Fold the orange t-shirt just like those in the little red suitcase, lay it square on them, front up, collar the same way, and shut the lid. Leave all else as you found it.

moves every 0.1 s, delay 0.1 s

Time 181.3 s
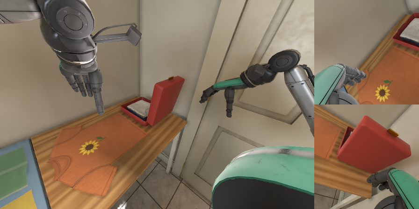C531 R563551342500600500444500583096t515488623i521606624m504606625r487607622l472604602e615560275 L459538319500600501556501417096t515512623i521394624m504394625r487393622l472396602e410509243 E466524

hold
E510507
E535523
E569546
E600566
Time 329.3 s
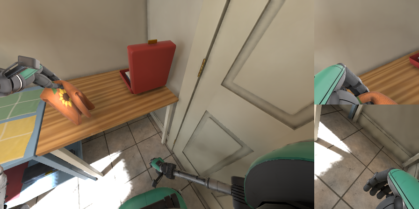C545 R506711297499599488435509576060t515510624i521584626m504584625r487585621l473586609e576602257 L407563339513588545547535419000t514460623i517445625m503446625r488451622l473450609e416592240 E483538

L496486506494500497500
L497487506495500497500
L497487505495500497500
L497487505495500497500
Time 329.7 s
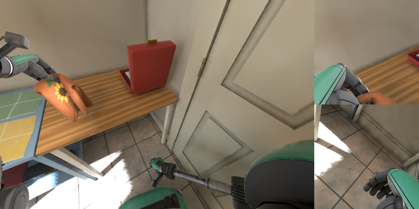C545 R506711297499599488435509576060t515510624i521584626m504584625r487585621l473586609e576602257 L405557341518591538549525416000t514460623i517445625m503446625r488451622l473450609e413585248 E483538

L498488504495500498500
L499491503497500498500
L499495501
hold
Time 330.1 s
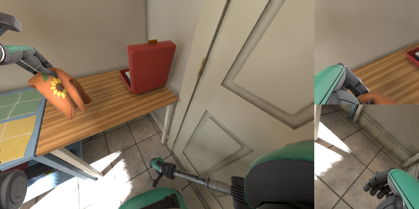C545 R506711297499599488435509576060t515510624i521584626m504584625r487585621l473586609e576602257 L405553343521592532549518415000t514460623i517445625m503446625r488451622l473450609e412580254 E483538

hold
L500499500
hold
hold
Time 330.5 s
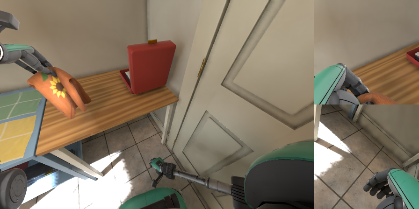C545 R506711297499599488435509576060t515510624i521584626m504584625r487585621l473586609e576602257 L404552343521592532549518415000t514460623i517445625m503446625r488451622l473450609e412579255 E483538

L500500500499500500500
hold
hold
hold
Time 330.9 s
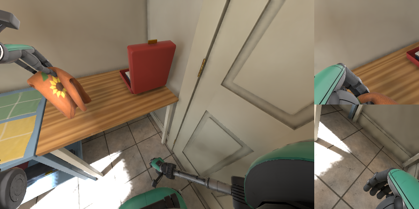C545 R506711297499599488435509576060t515510624i521584626m504584625r487585621l473586609e576602257 L404552343521593531550517415000t514460623i517445625m503446625r488451622l473450609e411579255 E483538

hold
hold
hold
B503501497
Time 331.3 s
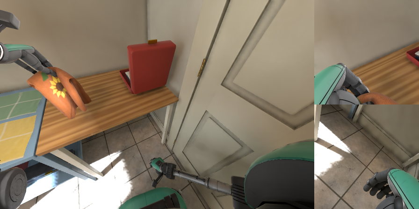C545 R506711297499599488435509576060t515510624i521584626m504584625r487585621l473586609e576602257 L404552343521593531549517415000t514460623i517445625m503446625r488451622l473450609e411579255 E483538

B508503492
L500500501 B514504486
B519506481
B524507476
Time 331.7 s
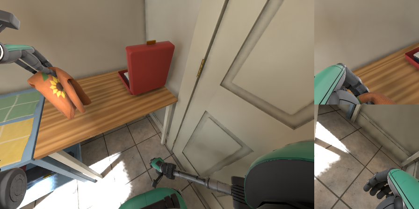C545 R506711298499599488435509576060t515510624i521584626m504584625r487585621l473586609e576602257 L404552343521593531550517415000t514460623i517445625m503446625r488451622l473450609e411579255 E483538

B529509471
B533510466
B537511462
B540512460
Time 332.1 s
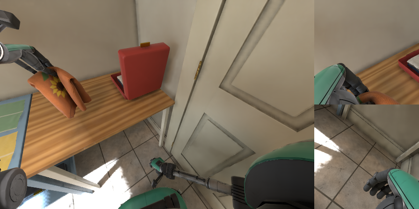C545 R506711298499599488435509576060t515510624i521584626m504584625r487585621l473586609e576602257 L404552343521593531549517415000t514460623i517445625m503446625r488451622l473450609e411579255 E483538

B543512458
B544513456
B545513455
B545513454
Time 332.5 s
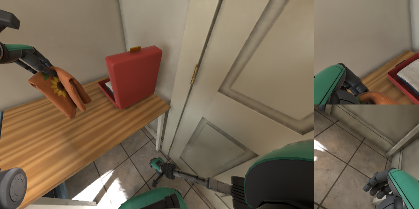C545 R506711297499599488435509576060t515510624i521584626m504584625r487585621l473586609e576602257 L404552343521593531550517415000t514460623i517445625m503446625r488451622l473450609e412579255 E483538

B545512455
B543512457
B541512459
B539512461
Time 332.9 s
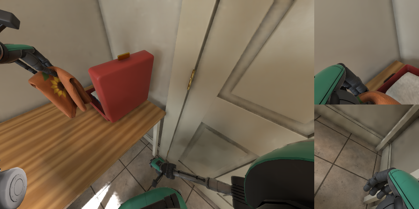C545 R506711297499599488435509576060t515510624i521584626m504584625r487585621l473586609e576602257 L405552343521593531550517415000t514460623i517445625m504446625r488451622l473450609e412579255 E483538

B535511465
B531509469
B526508473
B522507478
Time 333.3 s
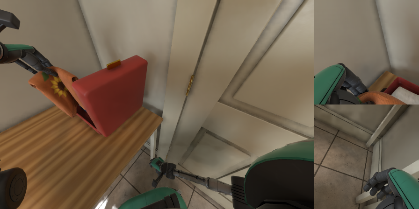C546 R506711297499599487435509576060t515510624i521584626m504584625r487585621l473586609e576602257 L405552343522593531550517415000t515460623i517445625m504446625r488451622l473450609e412579254 E483538

B516505484
B511503489
hold
hold
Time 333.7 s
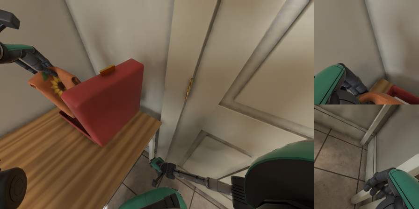C546 R506711297499599487435509576060t515510624i521584626m504584625r487585621l473586609e576602256 L405552343522593531550517415000t515460623i517445625m504446625r488451622l473450609e412579254 E483538

hold
hold
hold
hold
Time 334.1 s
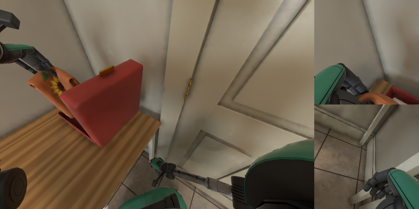C545 R506711298499599488435509576060t515510624i521584626m504584625r487585621l473586609e576602257 L404552343521593531550517415000t515460623i517445625m504446625r488451622l473450609e411579255 E483538

hold
hold
hold
hold
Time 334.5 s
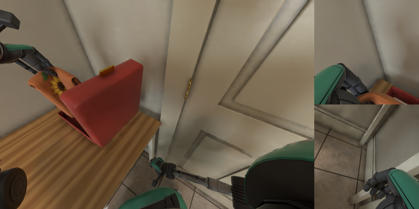C545 R506711297499599488435509576060t515510624i521584626m504584625r487585621l473586609e576602257 L404552343521593531550517415000t515460623i517445625m504446625r488451622l473450609e411579255 E483538

hold
hold
hold
hold
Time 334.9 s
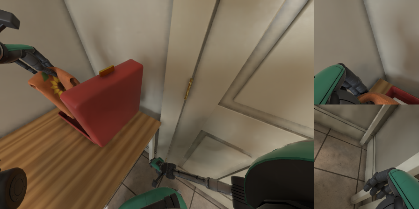C545 R506711297499599488435509576060t515510624i521584626m504584625r487585621l473586609e576602257 L404552343521593531550517415000t515460623i517445625m504446625r488451622l473450609e411579255 E483538

hold
hold
hold
hold
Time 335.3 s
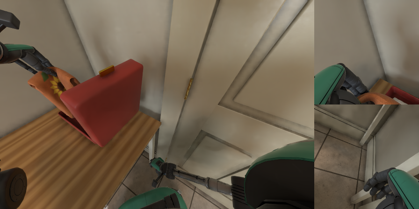C545 R506711297499599488435509576060t515510624i521584626m504584625r487585621l473586609e576602257 L404552343521593531550517415000t515460623i517445625m504446625r488451622l473450609e411579255 E483538

hold
hold
hold
hold
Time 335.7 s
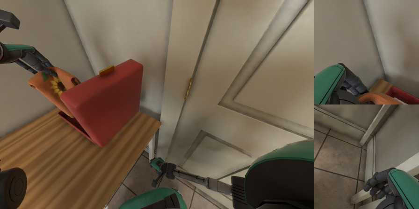C545 R506711297499599488435509576060t515510624i521584626m504584625r487585621l473586609e576602257 L404552343521593531550517415000t515460623i517445625m504446625r488451622l473450609e411579255 E483538

hold
hold
hold
hold
